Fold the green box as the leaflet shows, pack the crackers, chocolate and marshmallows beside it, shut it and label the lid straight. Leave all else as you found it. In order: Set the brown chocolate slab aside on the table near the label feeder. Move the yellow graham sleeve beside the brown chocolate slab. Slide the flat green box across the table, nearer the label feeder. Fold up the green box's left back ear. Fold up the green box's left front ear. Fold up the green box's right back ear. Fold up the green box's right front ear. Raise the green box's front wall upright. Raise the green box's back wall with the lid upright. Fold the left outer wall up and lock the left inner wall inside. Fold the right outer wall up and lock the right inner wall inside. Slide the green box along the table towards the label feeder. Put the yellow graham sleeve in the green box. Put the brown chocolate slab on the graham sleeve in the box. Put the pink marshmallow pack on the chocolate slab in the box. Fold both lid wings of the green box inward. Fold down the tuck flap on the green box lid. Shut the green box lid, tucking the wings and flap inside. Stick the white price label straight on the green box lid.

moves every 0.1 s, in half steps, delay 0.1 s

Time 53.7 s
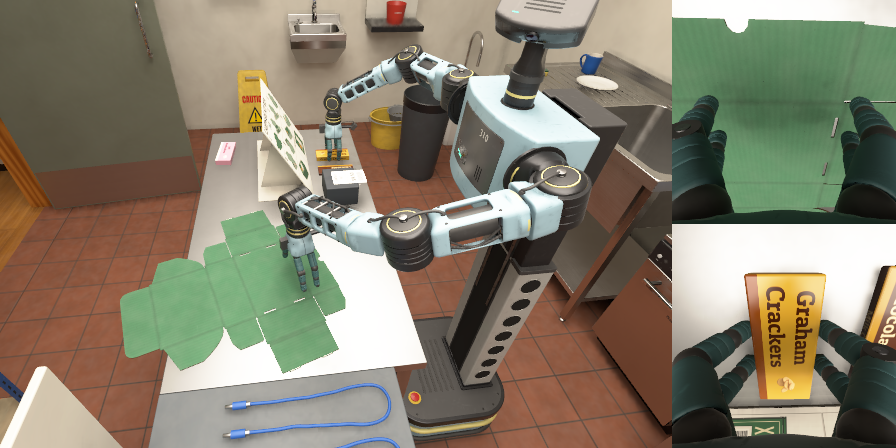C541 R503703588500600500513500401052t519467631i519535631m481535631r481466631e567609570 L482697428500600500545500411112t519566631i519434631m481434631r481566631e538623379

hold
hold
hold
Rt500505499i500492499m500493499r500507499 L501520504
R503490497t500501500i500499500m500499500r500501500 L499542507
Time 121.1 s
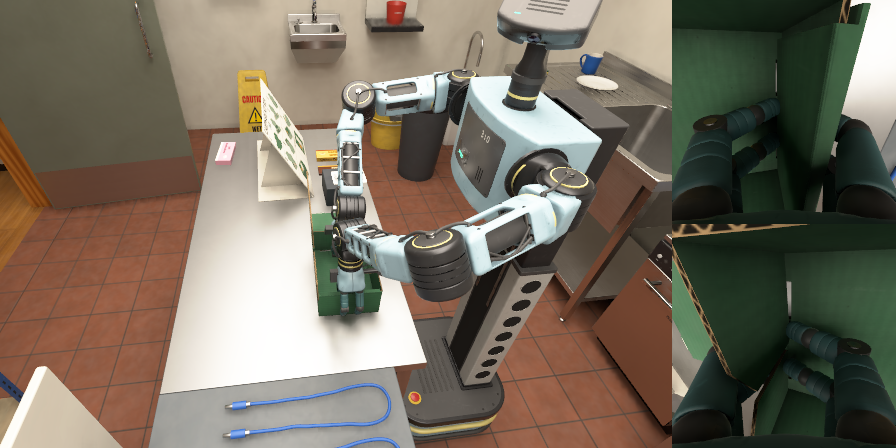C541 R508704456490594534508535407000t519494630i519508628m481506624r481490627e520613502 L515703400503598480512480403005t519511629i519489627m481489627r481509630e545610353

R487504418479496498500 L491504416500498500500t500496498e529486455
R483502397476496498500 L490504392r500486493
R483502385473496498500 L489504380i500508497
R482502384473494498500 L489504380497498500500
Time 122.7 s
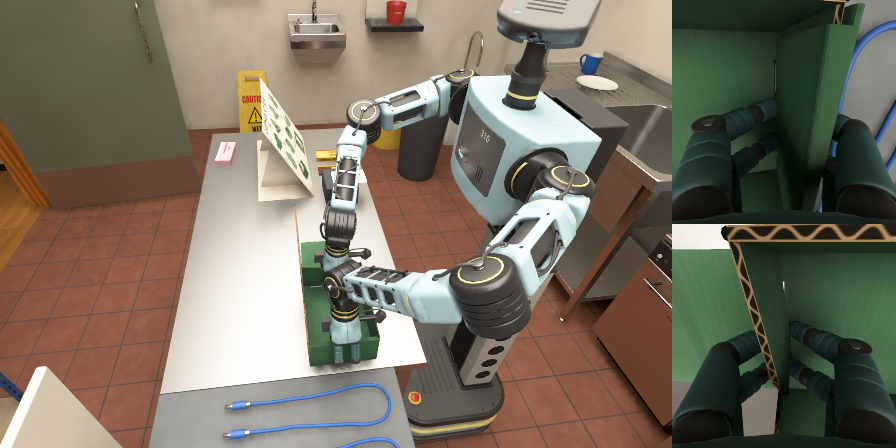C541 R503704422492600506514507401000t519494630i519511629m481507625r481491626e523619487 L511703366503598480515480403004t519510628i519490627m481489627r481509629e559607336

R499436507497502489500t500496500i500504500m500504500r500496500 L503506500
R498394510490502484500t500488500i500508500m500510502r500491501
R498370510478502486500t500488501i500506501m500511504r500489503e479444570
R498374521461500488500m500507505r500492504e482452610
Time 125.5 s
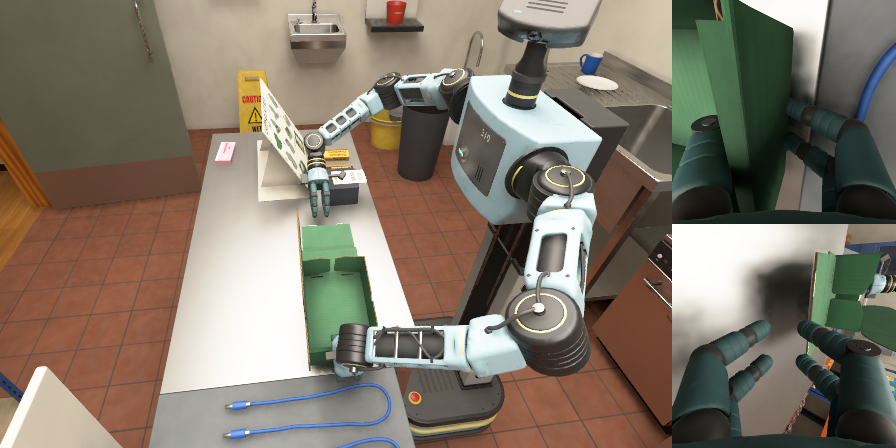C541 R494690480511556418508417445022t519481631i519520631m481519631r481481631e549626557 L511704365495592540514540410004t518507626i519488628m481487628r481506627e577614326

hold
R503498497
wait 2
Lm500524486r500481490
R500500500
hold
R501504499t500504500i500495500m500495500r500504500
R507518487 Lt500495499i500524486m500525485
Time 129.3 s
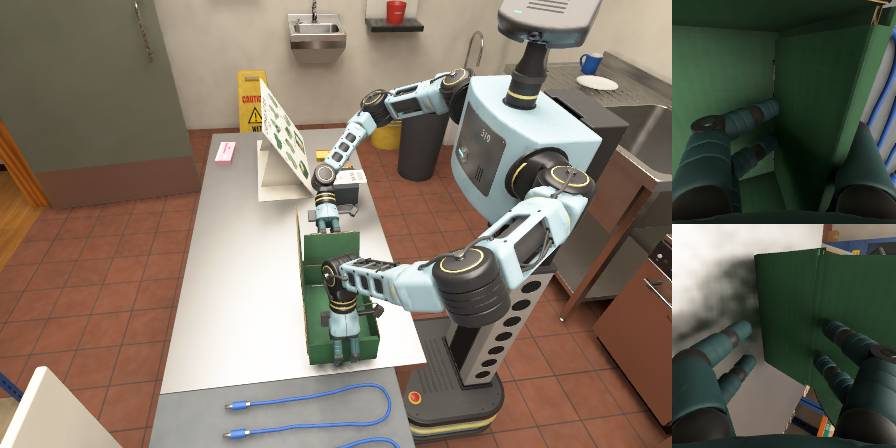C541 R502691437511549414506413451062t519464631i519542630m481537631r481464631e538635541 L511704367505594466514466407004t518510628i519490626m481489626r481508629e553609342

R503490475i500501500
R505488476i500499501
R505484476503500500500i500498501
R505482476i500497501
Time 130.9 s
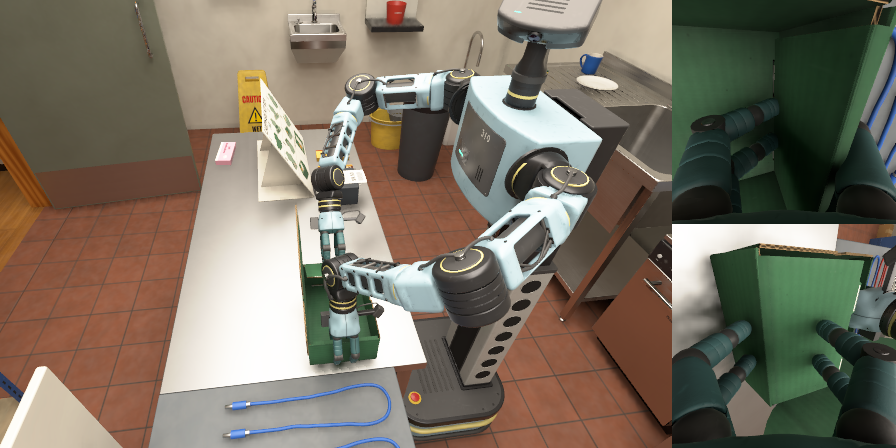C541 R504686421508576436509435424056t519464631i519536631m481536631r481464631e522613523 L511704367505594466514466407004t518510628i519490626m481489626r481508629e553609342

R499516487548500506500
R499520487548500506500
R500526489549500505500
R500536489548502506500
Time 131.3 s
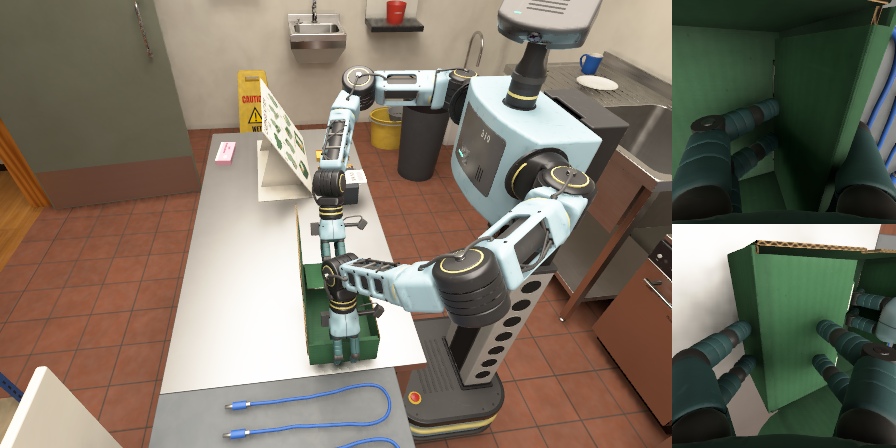C541 R504689420506590457511457411057t519464631i519537631m481536631r481464631e519606509 L511704367505594466514466407004t518510628i519490626m481489626r481508629e553609342

R500532492541502505500
R500524494527500505500
hold
Rt500501500i500499500
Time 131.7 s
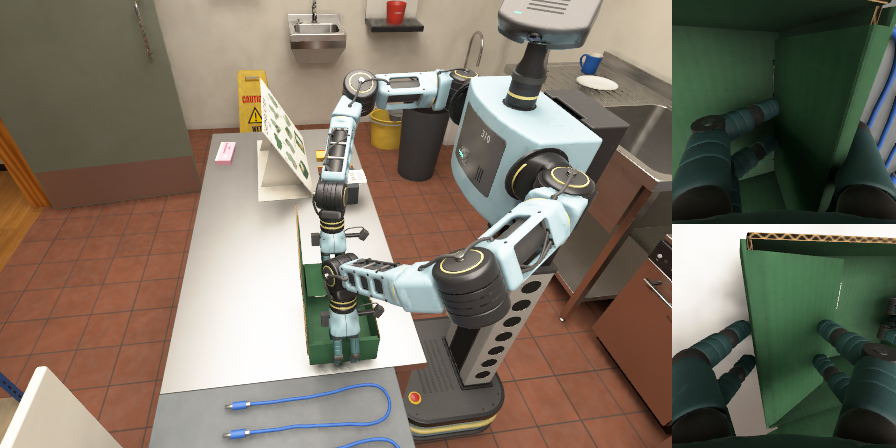C541 R504693419503596474512473404057t519463631i519537631m481536631r481464631e519605499 L511704367505594466514466407004t518510628i519490626m481489626r481508629e553609342

hold
hold
R500510503510500502500t500505500i500500499r500505500 L503512494493500499500t500487493i500520490m500521490r500473482
R500518506521500502500 L503510494500500500500t500486492i500521489
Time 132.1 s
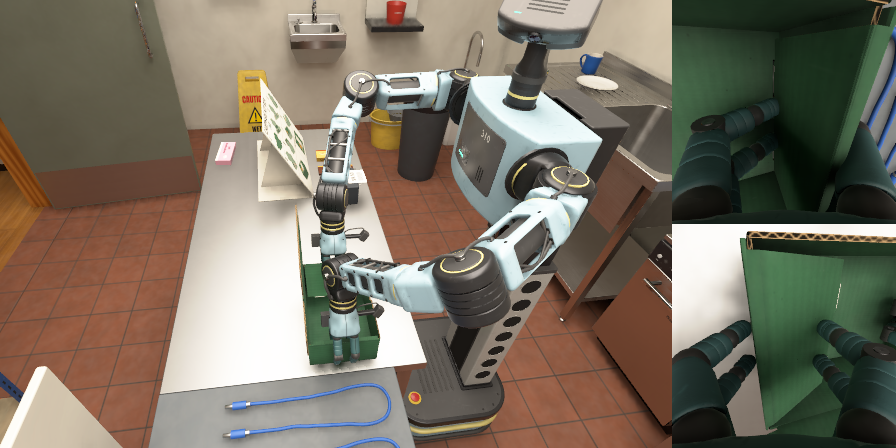C541 R504693419503597475512475404056t519465631i519537631m481537631r481464631e520605498 L511704367505594466514466407004t518510628i519490626m481489626r481508629e554609341

R500524506531500503500t500499500r500505500 L503510494506500500500r500472481
R499528504534502503500r500505500e512506432 L503510492510500502500i500520490
R500526503535500505500t500497500i500500501r500505500 L503510492513500502500
R500524503535500505500r500505500 L503510492516500502500
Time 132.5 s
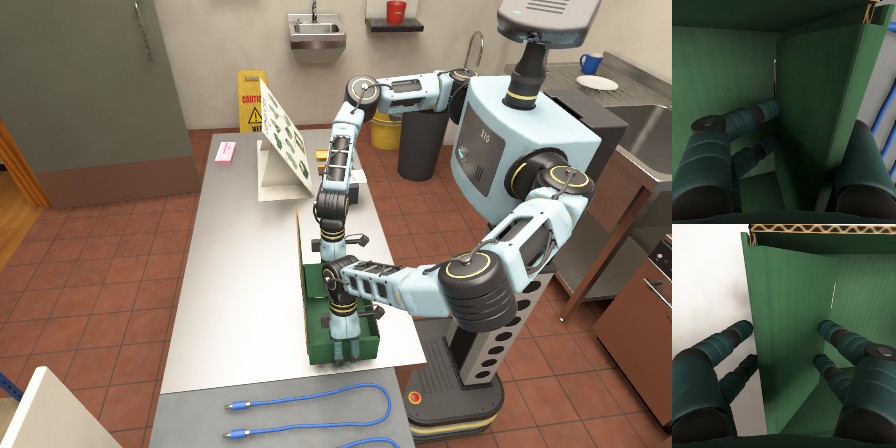C541 R504697420501600492512492401057t519464631i519537631m481537631r481470631e521606489 L511704367504596473515473405003t518510628i519490626m481489626r481508629e556609339

R503520503535500505500r500505500 L503510492517500500500
R501518504534500506500r500506500e520532444 L503510492518498502500
R500514511527500505500r500506500e513534465 L503510492520498503500
R500512517520500503500r500506500e507532487 L503510492518500502500
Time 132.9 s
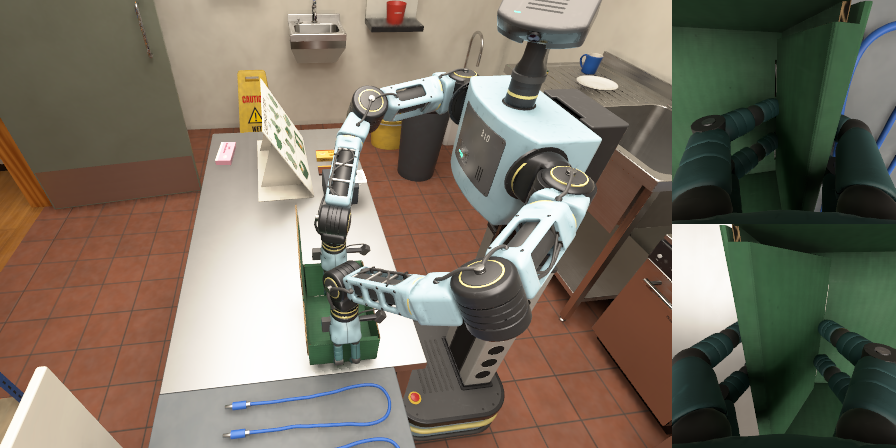C541 R504700421499599510512510401057t519464631i519538631m481537631r481477631e524609480 L511704367502599484515484403003t518509627i519490626m481489626r481508629e560609335

R498508518503500500500r500506500e496518521 L501510493514500500500t500487494i500521489m500522489r500473482
R498504513484500498500r500506500e485508545
R498502510473500498500i500500499r500506500
R499500507468500495500r500506500
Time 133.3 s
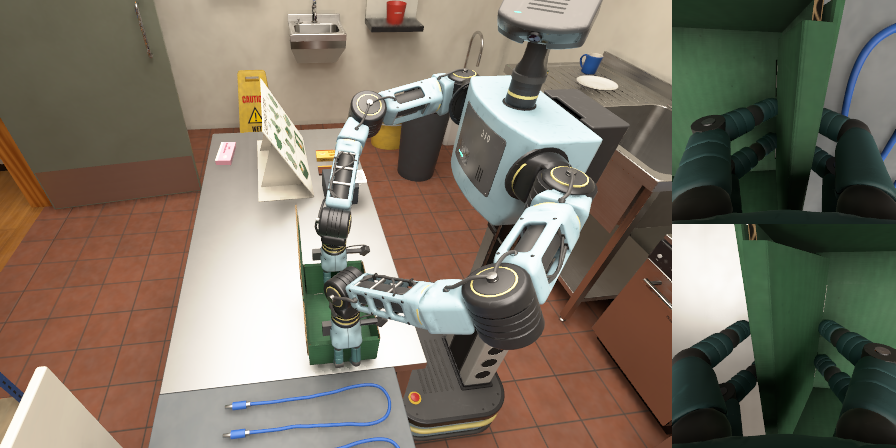C541 R503701423499600507512507401058t519464631i519538631m481538631r481484631e523611485 L511704367502600490515490402003t518509627i519489627m481488627r481507628e563609333

R500500506466500497500m500499500r500506500
R500500506465500495500m500499500r500506500
R501500504465500495500i500500501m500499500r500506500
R500500506465500495500t500506499i500491500m500491499r500508496
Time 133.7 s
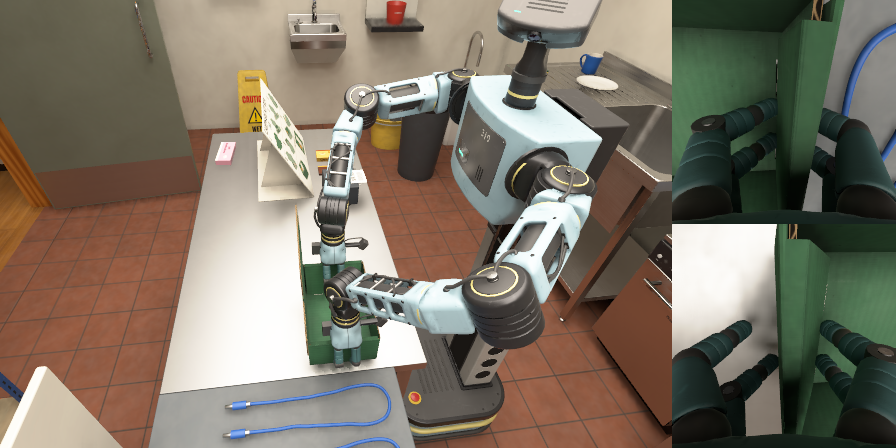C541 R503701424501599488512488401059t519464631i519539631m481539631r481488632e520612496 L511704367502600490515490402003t518509627i519489627m481488627r481507628e563609333

R500500503465500495500t500516497i500475496m500476496r500521489
R500500503466500497500t500524493i500462489m500463489r500531479 Lt500488494i500522488m500523488
R500500503466500497500t500520494i500466488m500466488r500532478
R501502504468500495500t500510497i500471489m500471489r500531479
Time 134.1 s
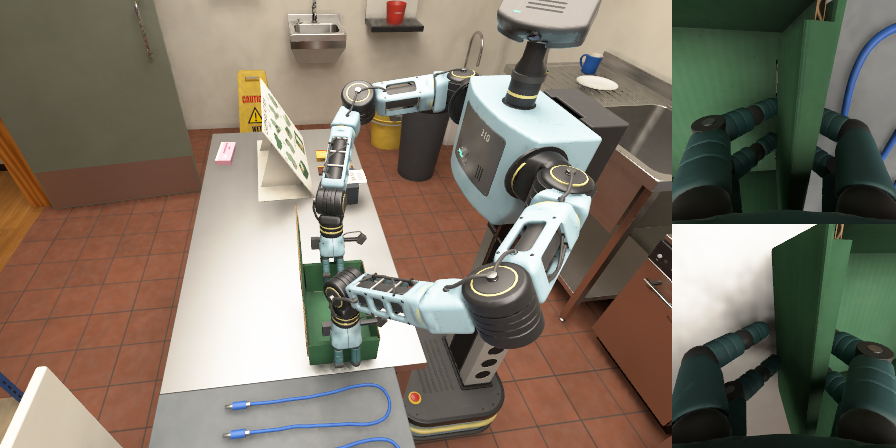C541 R503702425503595470511470405019t519487625i519522629m481523629r481492630e520614506 L511704366502600490515490402003t518509627i519490627m481488627r481507628e563609333

R500500503475498497500t500502500m500477491
Rt500499501i500486494m500485494r500528481 L503510497
Ri500486494
hold
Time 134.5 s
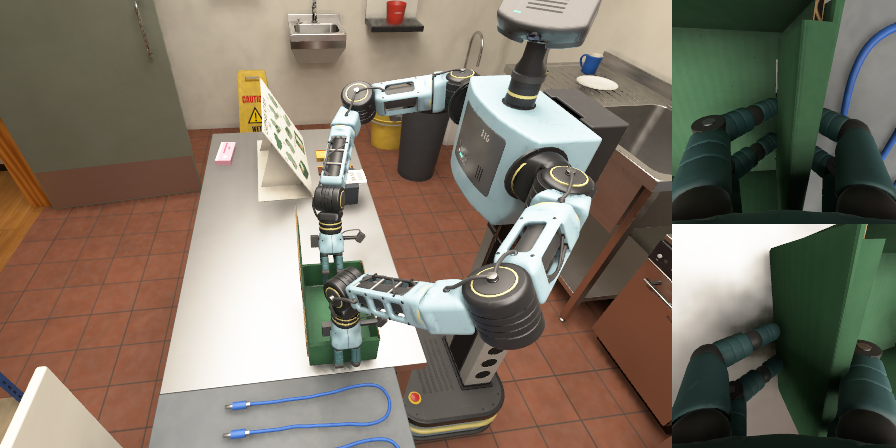C541 R503702425504592462510462408009t519489626i519514627m481515627r481493629e521616511 L511704366502600490515490402003t518509627i519490627m481488627r481507628e563609333

hold
R503500497508498500500
R503506494521498502500t500497501i500491496m500490496r500525484e495486452
R504508493534498503500t500495502i500494498m500494498r500522487
R504510490540498503500t500494502i500497498m500496498r500520489
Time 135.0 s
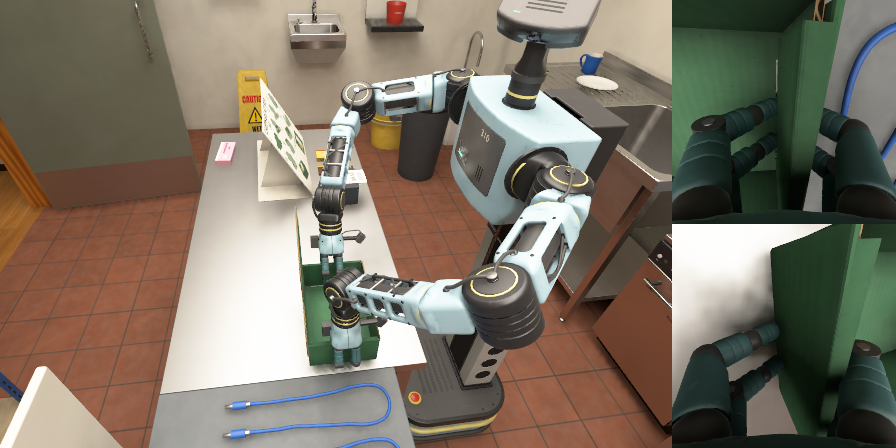C541 R503702425503595469510469406011t519487626i519514627m481515627r481494629e520614505 L511704366502599490515490402003t518509627i519490627m481489627r481507628e563609333

R503512489542496503500t500495501i500498499m500498499r500518490
R504512487544496505500t500496501i500499500m500499500r500516492
R504512487544498505500i500499500m500499500r500514493
R504512487545498506500t500498501i500500501m500499500r500513494
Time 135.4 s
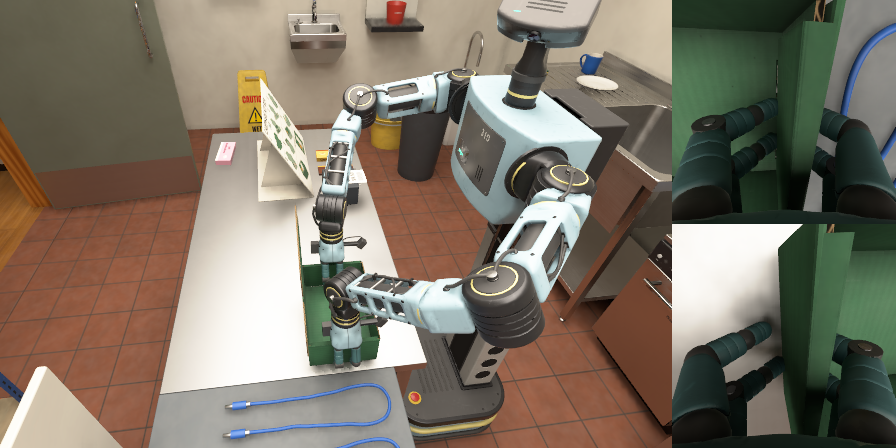C541 R503703425501600492511492401018t519481628i519516628m481516628r481495627e521613492 L511704366502599490515490402003t518509627i519490626m481489626r481508629e563609333

R504512487544498505500i500501500m500499500 Lt500487493i500521489m500521489
R504510487542498503500t500499500m500500499
R506506489531498503500t500499500m500501500r500513494
R504504490518498502500r500513494
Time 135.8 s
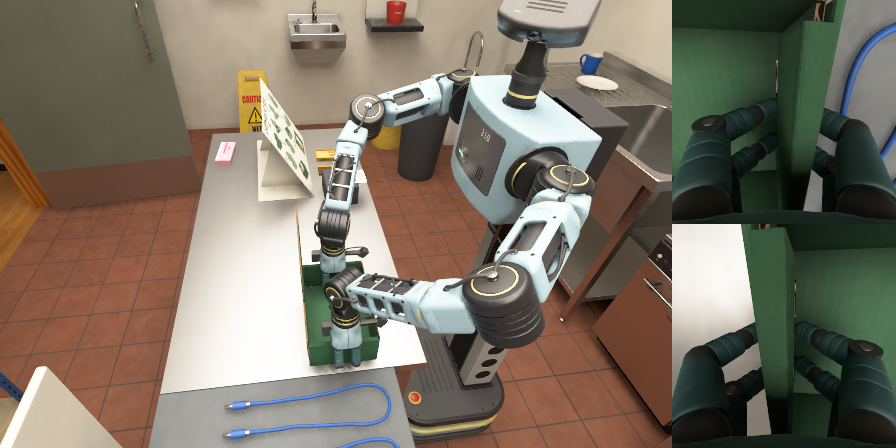C541 R503704424498599515511515402021t519479629i519516627m481517628r481494628e525615479 L511704366502599490515490402003t518509627i519490627m481489627r481508628e563609333

R504506493
hold
Ri500501501
hold
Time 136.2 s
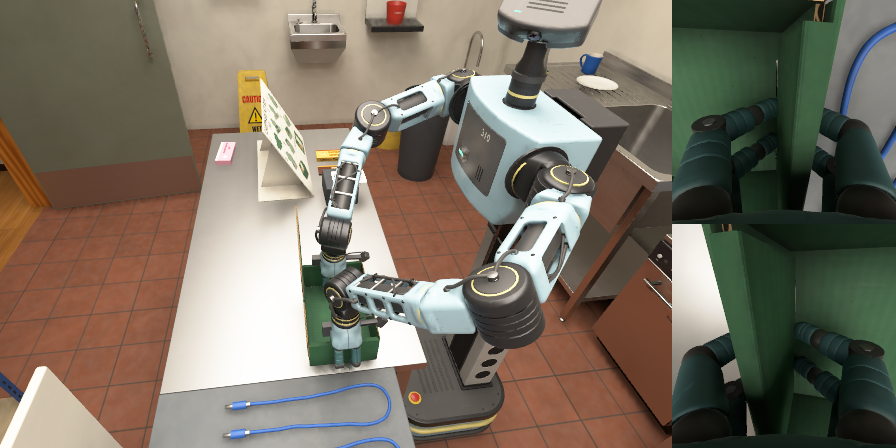C541 R503704424497598520511521403021t519478629i519516627m481516627r481493629e526616477 L511704366502599490515490402003t518509627i519490627m481489627r481508628e563609333

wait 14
Rt500499500
hold
hold
hold
hold
hold
hold
hold
hold
hold
hold
R504504496i500503501m500502501r500512494
R504502496t500492502i500511503m500511503r500497500
R504500496t500480503i500525504m500524504r500473504
R503494497499498499500t500476502i500531503m500531503r500462502
R500460500486498497500t500482500i500532502m500532502r500464500
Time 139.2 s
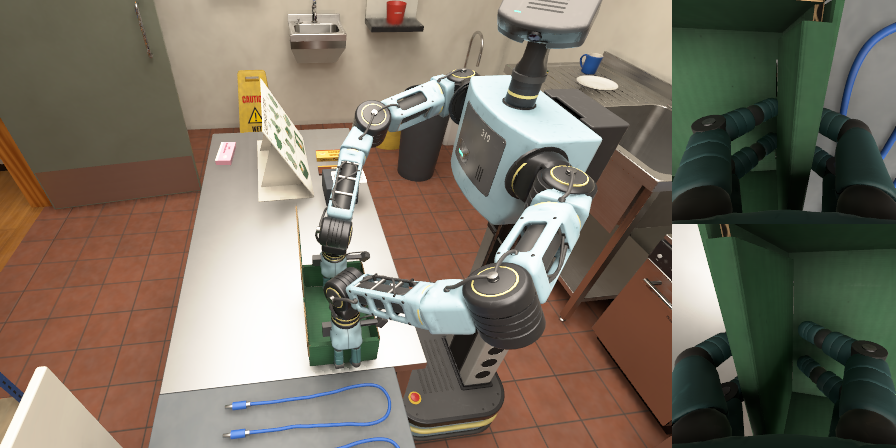C541 R503703423497598520511520403050t519460632i519527630m481527630r481473632e526615477 L511704366502600490515490402003t518509627i519490627m481489627r481508628e563609333

R500420503473498495500i500531500m500530500r500478499
R503380506465498495500i500517499m500518499r500490499
R511364514462496495500i500502500m500503500
R514382537466478497500i500496500m500496500e480430626
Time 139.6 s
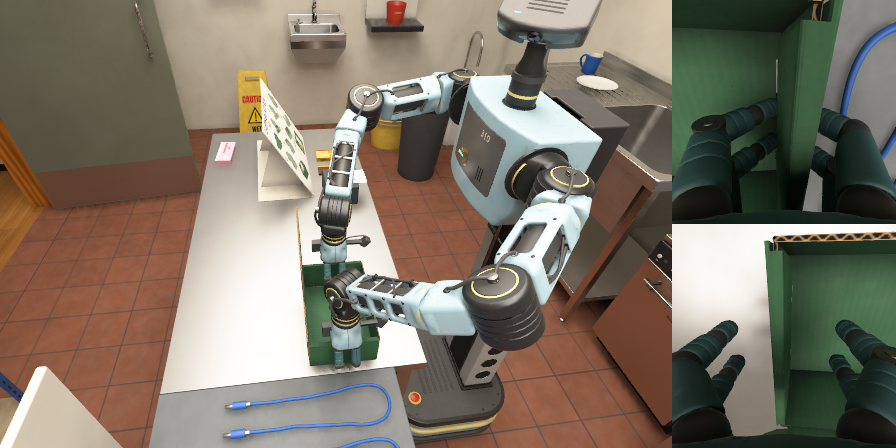C541 R504688423499600504513504401086t519452631i519554630m481554631r481452631e521605491 L511704366502600490515490402003t518509627i519490627m481489627r481508628e563609333

R513410565470454498500i500495501e491444637
R511440606472434500500m500496500e505462663 L501506499
R510460642476430501500 L501502501
R507476664484450501500i500499500 L503502514
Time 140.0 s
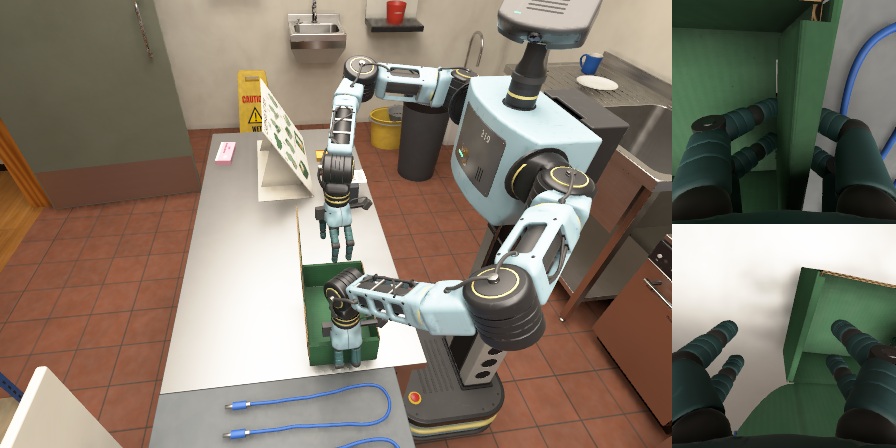C541 R505676437500599487541488410081t519452631i519549631m481549631r481451631e520597515 L511704366502600490515490402003t518509627i519490627m481489627r481508628e563609333

R505486674494478500500 L504502533
R503494684503500500500e572494656 L506502555
R502496694507512499500e586498645 L508502574
R500498704509516497500e603502640 L509502592
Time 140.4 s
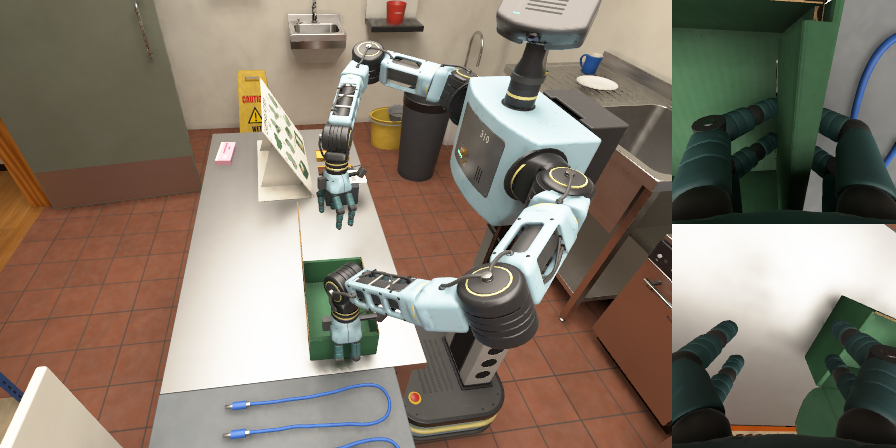C541 R505674465500599485548486413080t519452631i519548631m481549631r481451631e531597542 L511704373502599490515490402003t518509627i519490627m481489627r481508628e560610335

R500500709509518497500e616512627 L509502606
R499500711509518497500 L509502615
R500502709509518497500 L510502619
R500502706511518497500 L510502619500498500500e445514570
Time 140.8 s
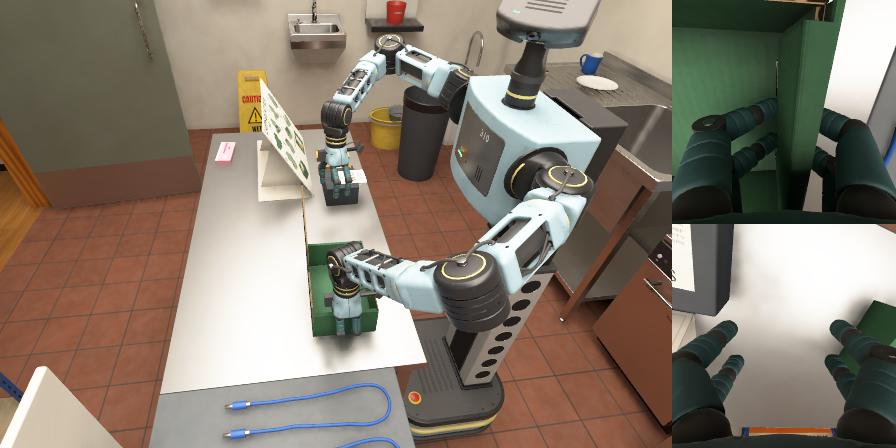C541 R504673498500599488539489409081t519452631i519548631m481549631r481451631e551600563 L512704390502599490515489402003t518509627i519490627m481489627r481508628e552611343

R502504702511518497500 L510502619e448510573
R500506701511518497500 L510502608
R502510699510518499500 L507502596
R502514699510516499500 L506502578
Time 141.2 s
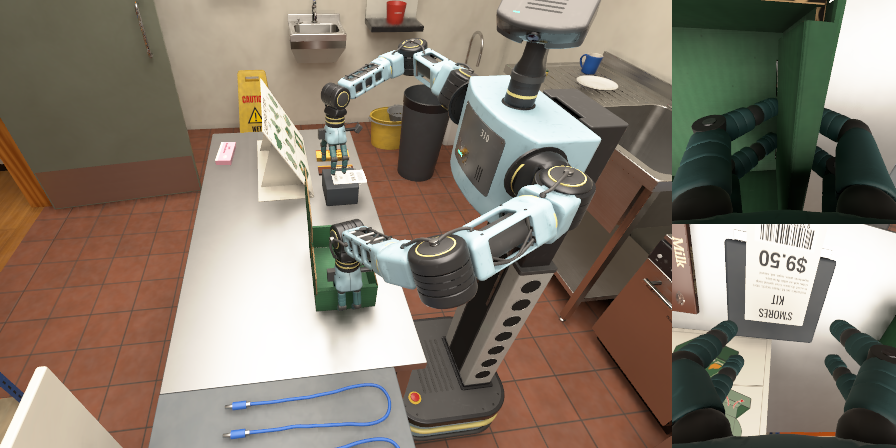C541 R503674531499600492530492405081t519452631i519548631m481549631r481451631e569605571 L513704408502599490516489402003t518509627i519490627m481488627r481508628e545613354

R502518699510516499500 L505502562
R502524699510516499500 L504502538
R500530698510518499500
R502538697510518499500
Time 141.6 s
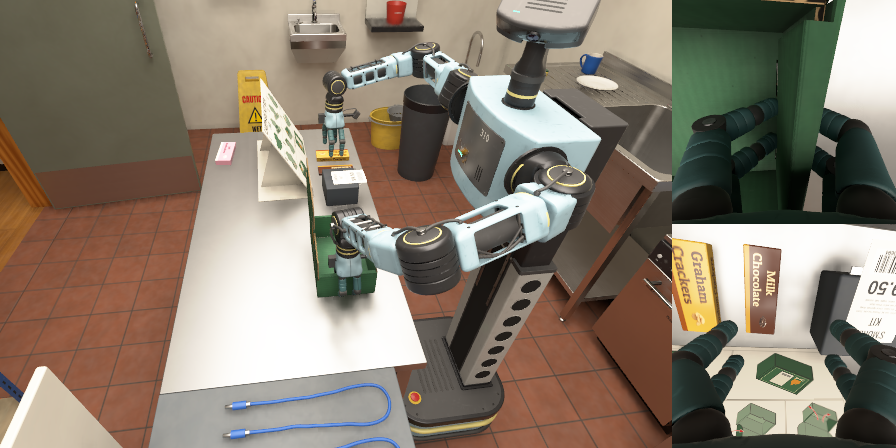C541 R502678562500600495522496402081t519452631i519548631m481549631r481451631e577607573 L513704416502599490516490402003t518509627i519490627m481488627r481508628e542614360

R502540685510518499500
R504530636 L503502500
hold
Lt500487494i500522488
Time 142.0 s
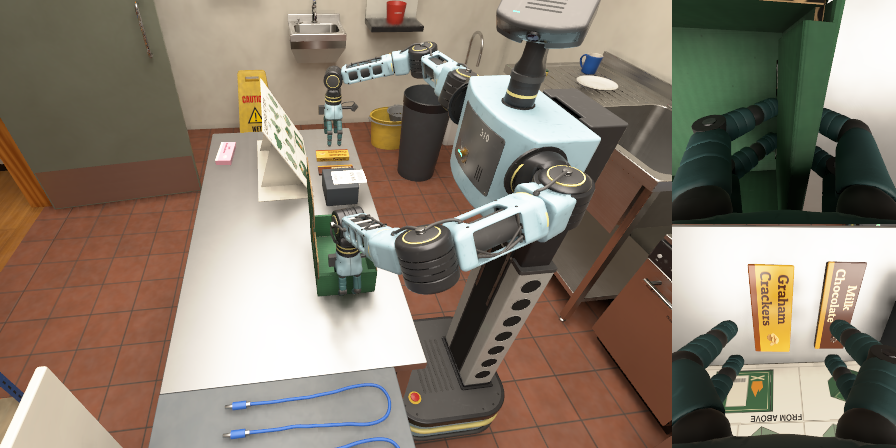C541 R502683586500600498514498401081t519452631i519548631m481549631r481451631e574607573 L513704416502599490516490402003t518509627i519490627m481488627r481508628e542614360

R506500509
hold
hold
R503540500501504501500 Lt500494497i500512494m500512495r500485492
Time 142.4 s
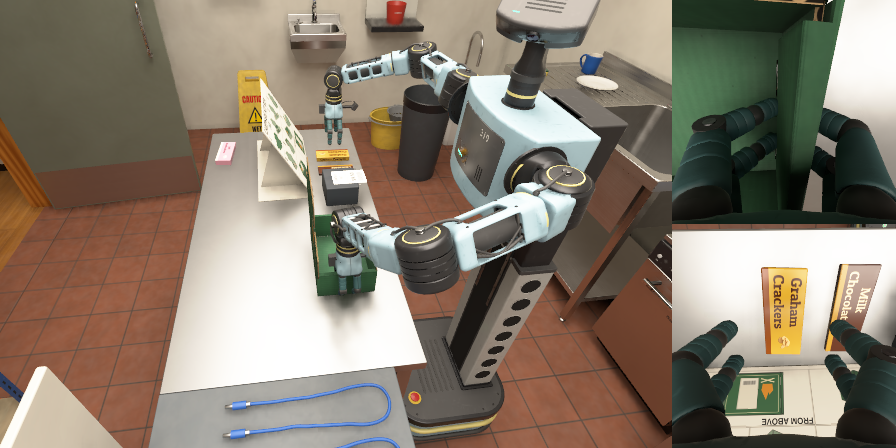C541 R502683587500600499514499401081t519452631i519548631m481549631r481451631e575607573 L513704416502599490516490402003t518509627i519490627m481488627r481508628e542614360

R504582499501506501500 L503500497t500500499i500499500m500500499r500499500
R504614499 Lt500502500i500498500m500498500r500502500
R503614500 Lt500504500i500496500m500496500r500504500
R503582500 Lt500512502i500488502m500488502r500515501
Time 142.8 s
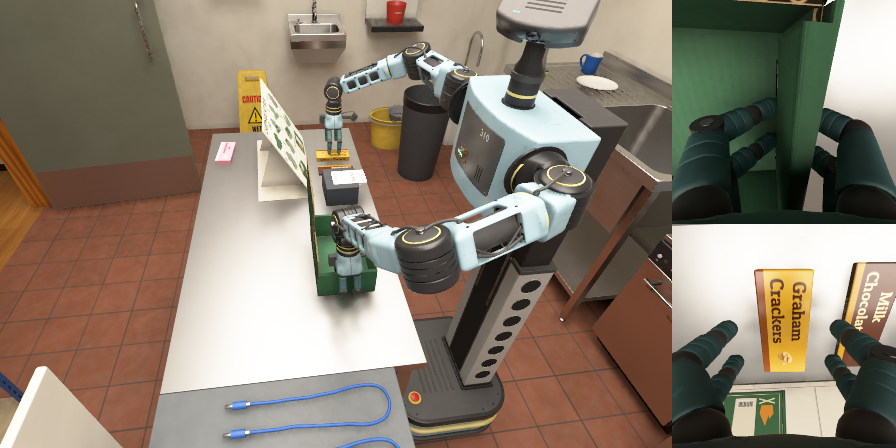C541 R502698588500600500511500401081t519452631i519548631m481549631r481451631e569608571 L513704416502599490516490402009t518512628i519487627m481486627r481510629e542614360

R503544497 Lt500517503i500481503m500480503r500521501
Lt500514502i500485503m500485503r500517501
R503502497 Lt500509501i500491502m500491502r500510501
Lt500504501i500493502m500494502
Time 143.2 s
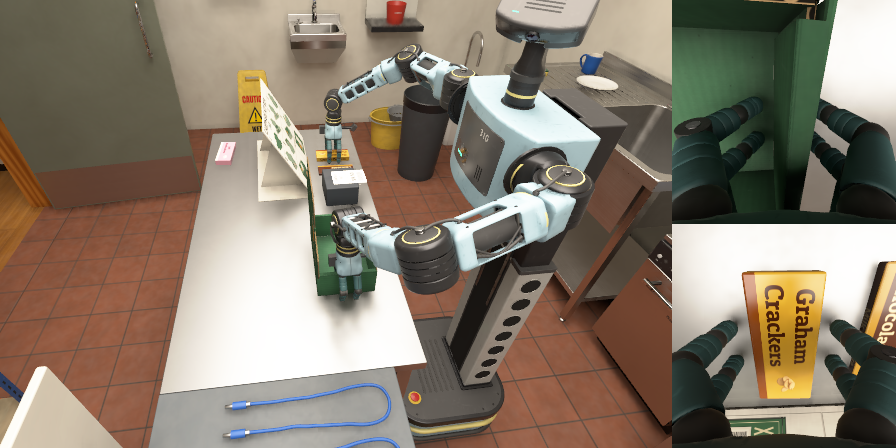C541 R502704587499600500511500401081t519452631i519548631m481549631r481451631e566609570 L514703416502599490516490402040t518529630i519473630m481472630r481529630e542614360

Li500494502m500494502
Rt500505500i500497500m500496500r500503500 L500500500i500493501m500494502
Rt500506500i500495500m500494500r500505500 L497478500499502501500t500501500i500493501m500494502
Rt500506500m500494500 L493450499499506501500i500494501
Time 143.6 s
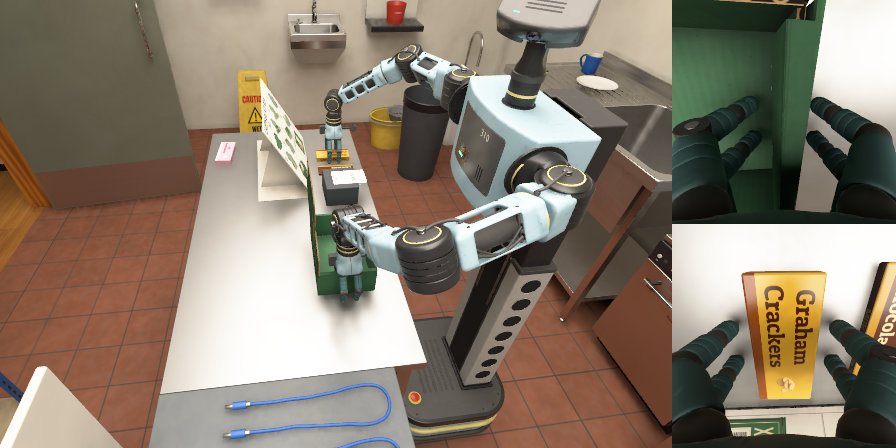C541 R502704588499600500511500401075t519455631i519546631m481546631r481453631e566609570 L513703416502599490516490402047t518531631i519468631m481468631r481531631e542614359

Rt500506500i500495500m500494500r500505500 L494420497504506501500i500499500m500498500
Rt500506500i500495500m500494500r500505500 L501404496513506502500i500502500m500502499
Rt500506500i500495500m500494500r500505500 L509402494520502503500i500503499
Rt500505500i500495500m500495500r500505500 L517404492523504503500i500503500e533458440
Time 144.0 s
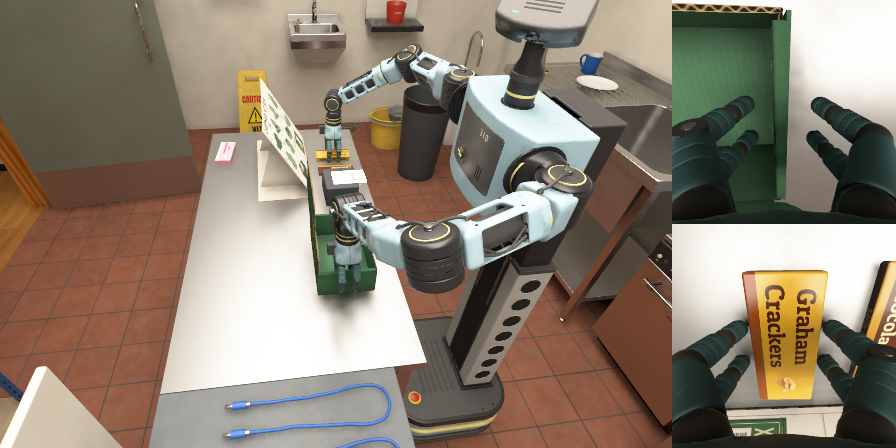C541 R502704588499600500511500401062t519463631i519541631m481539631r481459631e566609570 L513689416500600495513495401048t518531631i519467631m481468631r481531631e544608354

Rt500505500i500495500m500495500r500505500 L524412471523524503500m500501500e550460426
Rt500505500i500495500m500495500r500505500 L533420445521550504500e568466415
Rt500499500i500495500m500499500r500505500 L529442444516552504500e562476429
Ri500500499r500505500e492500500 L520466461510536502500
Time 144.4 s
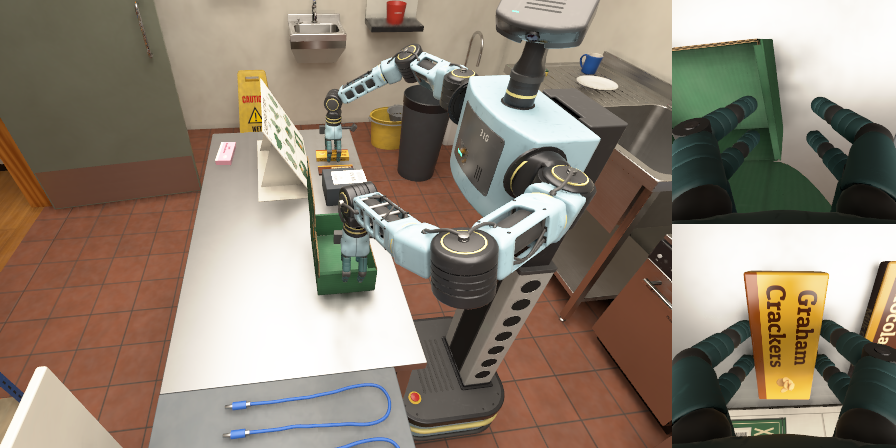C541 R502704587499600500511500401055t519465631i519537631m481536631r481464631e566609570 L517676410498600507494507400047t518532631i519469631m481468631r481531631e554602341

Rt500501500i500499500m500499500r500501500
Rt500506499i500494499m500493499r500506499
Rt500509499i500488499m500488499r500511498
Rt500510499i500485498m500485498r500514498
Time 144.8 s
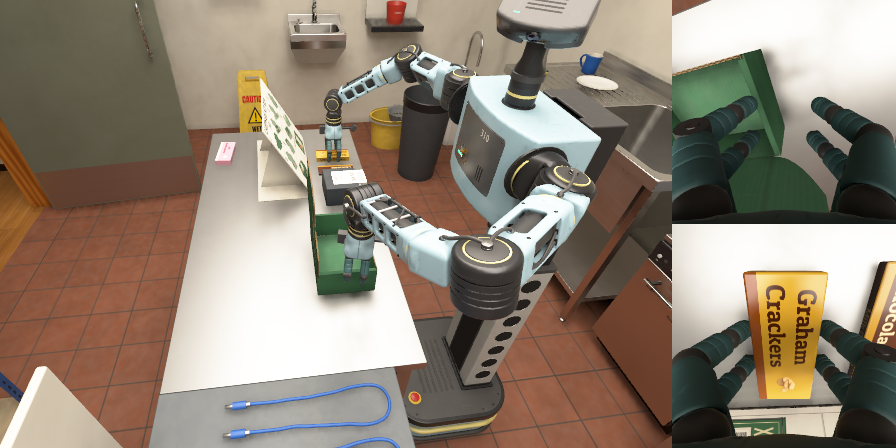C541 R502704588500600500511500401053t519466631i519536631m481536631r481466631e566608570 L518674408499600509487509401047t518532631i519469631m481468631r481531631e556601339

R504472496 L504496490499510501500
R503412492500498500500 L509488472497532503500
R503360477500492500500m500486498 L513480456496554504500
R506348452500480500500 L520474444496568504500
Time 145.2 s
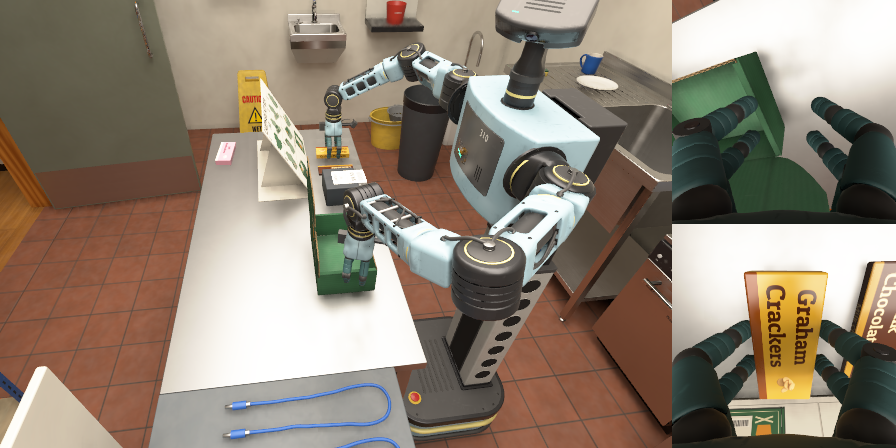C541 R502694586500600500513500401052t519467631i519536631m481535631r481466631e571607572 L518673405499600508474507404047t518532631i519469631m481468631r481531631e558600337

R510370412501466499500 L523472438496574504500
R510406367501452499500 L526470438496576504500
R509438326501442499500 L529470438496578504500
R511460296499438499500 L533470440494578503500
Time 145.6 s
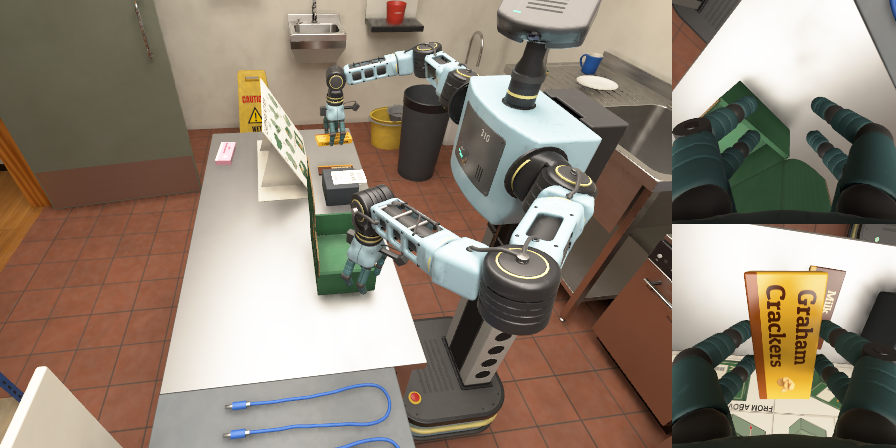C541 R503677569499600501534501406052t519467631i519536631m481535631r481466631e579607573 L522668396499600506437504423047t518532631i519469631m481468631r481531631e566599331

R514474280499434499500 L539470440494578503500
R515484278499428499500 L545468440493578501500
R517492282499422499500 L552468438493578501500
R515498287497416500500 L559466440492578500500
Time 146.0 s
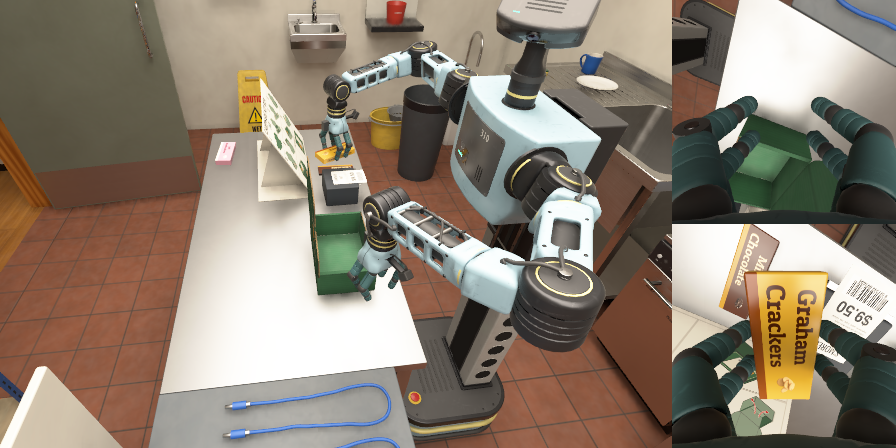C541 R505674534500600502567501426052t519467631i519536631m481535631r481466631e570605572 L529663386499600503410501457047t518532631i519469631m481468631r481531631e577599325

R514500291496414499500 L556470448494568500500
R515500292497412500500e361472432 L539480465496546499500e548504486
R517502294499414499500 Le521498493
R518504295499420499500
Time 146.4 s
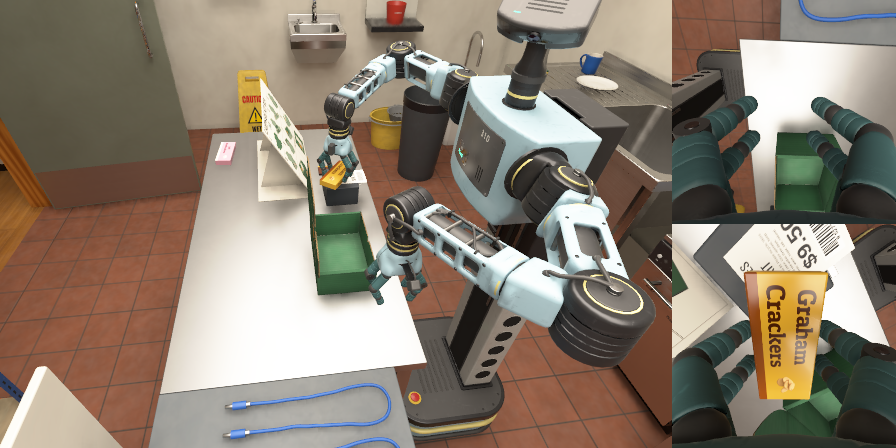C541 R507674501499600501594501465052t519467631i519536631m481535631r481466631e549602562 L536660379500600500401500486047t518532631i519469631m481468631r481531631e586600322

R519506297499426499500
R522508297497430500500 L503500500
R521512295497440500500
R519520297497458500500e412516326
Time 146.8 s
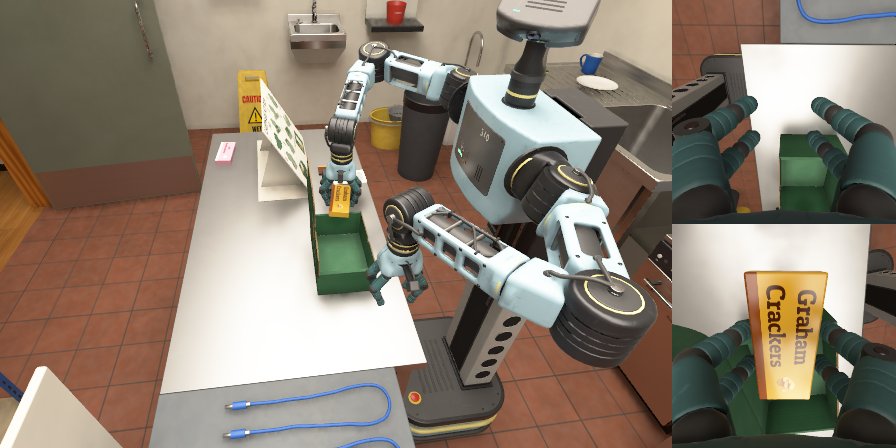C541 R509675469500600501600500503052t519467631i519536631m481535631r481466631e529600540 L535660379500600500401500486047t518532631i519469631m481468631r481531631e586599322

R515524318e435520339
R510518376e463518385
Re485510442
hold
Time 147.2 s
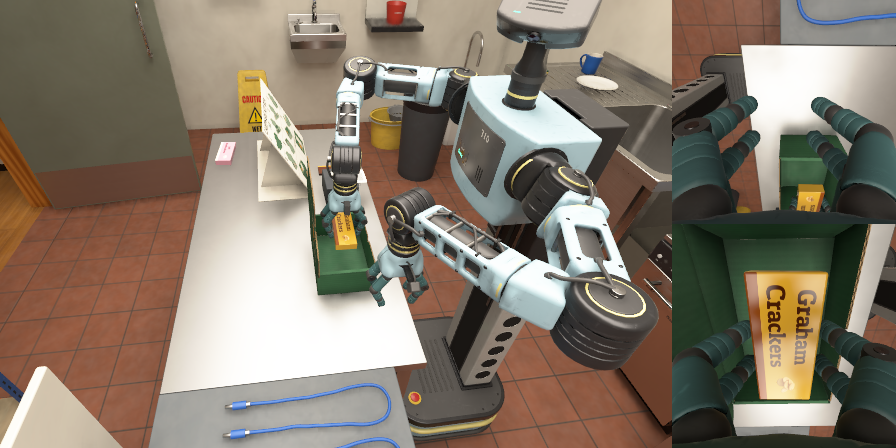C541 R510679446500600501599500513052t519467631i519536631m481535631r481466631e520603519 L536660378500600500401500486047t518532631i519469631m481468631r481531631e586599322

hold
hold
hold
R501500499
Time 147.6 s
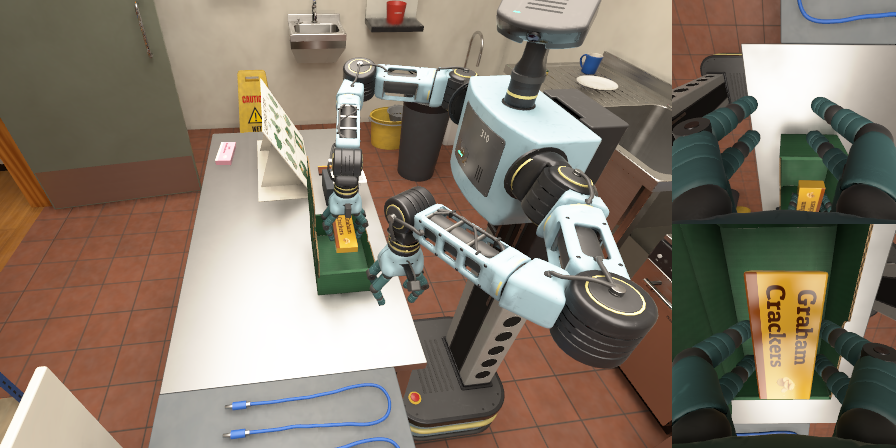C541 R511679445500600500599500513052t519467631i519536631m481535631r481466631e520603518 L536660379500600500401500486047t518532631i519469631m481468631r481531631e586600322

hold
L503498500
hold
hold
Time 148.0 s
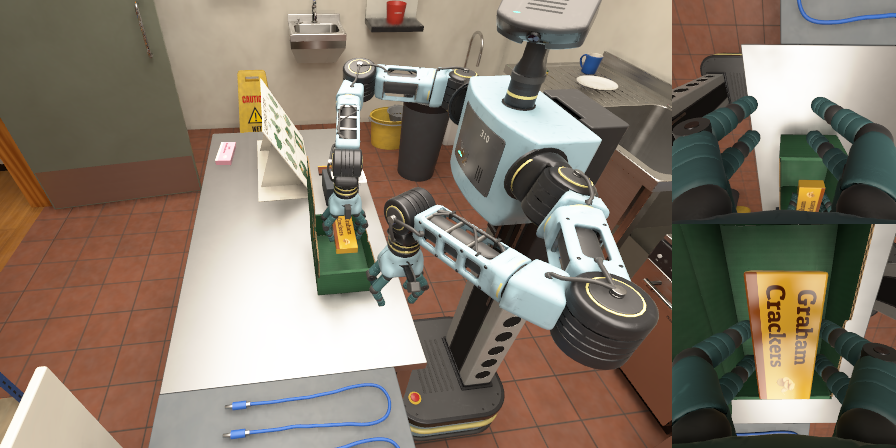C541 R511679445500600500599500513052t519467631i519536631m481535631r481466631e520603518 L536660378500600500401500486047t518532631i519469631m481468631r481531631e587600322

hold
R501550501
R501598501
R503624503
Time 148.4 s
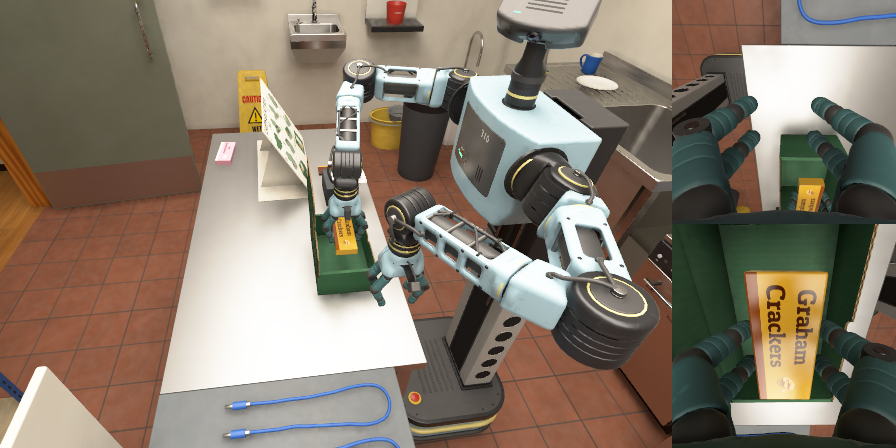C541 R511685445500600500599500513052t519467631i519536631m481535631r481466631e520606517 L536659378500600500401500486047t518532631i519469631m481468631r481531631e587600322

R503614503e502558479
R503586503499498501500e502540482
R504560501
R504532501
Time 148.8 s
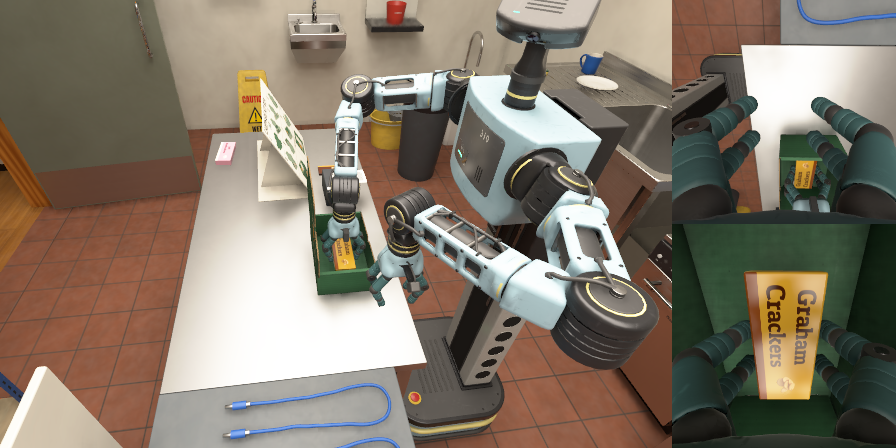C541 R511701445500600500599500514052t519467631i519536631m481535631r481466631e520614514 L536660378500600500401500486047t518532631i519469631m481468631r481531631e587600322

R501514501
hold
hold
hold
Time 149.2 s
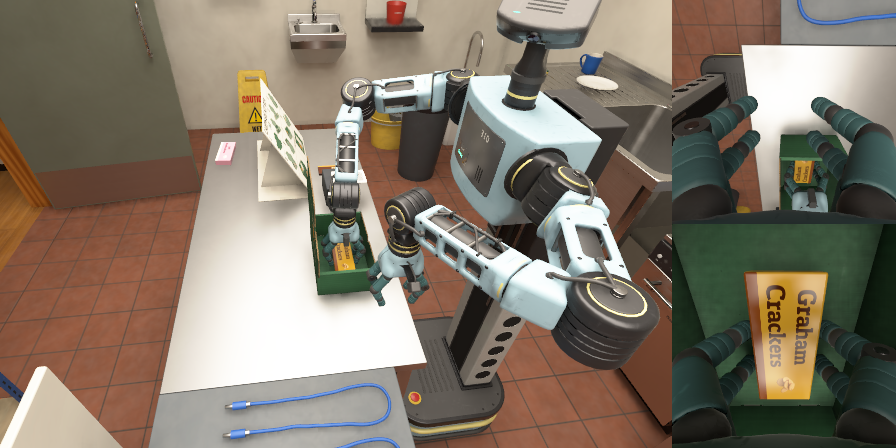C541 R511703445500600500599500514052t519467631i519536631m481535631r481466631e521615514 L536660378500600500401500486047t518532631i519469631m481468631r481531631e587600322

hold
hold
R503498503
R504498504
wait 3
Rt500506499i500489499m500489499r500510499
Rt500502500i500496500m500496500r500503500
Rt500499500i500501500m500501500r500499500
Rt500497500i500503500m500503500r500497500
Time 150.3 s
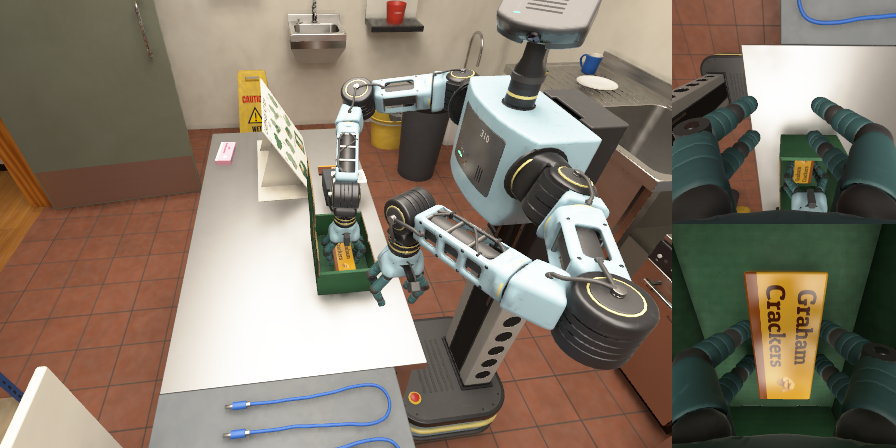C541 R511703445500600500599500514054t519466631i519537631m481536631r481465631e521615514 L536660378500600500401500486047t518532631i519469631m481468631r481531631e587600322

Rt500495500i500505500m500505500r500495500
Rt500488500i500511500m500511500r500489500
Rt500491500i500507500m500508500r500491500
Rm500504500
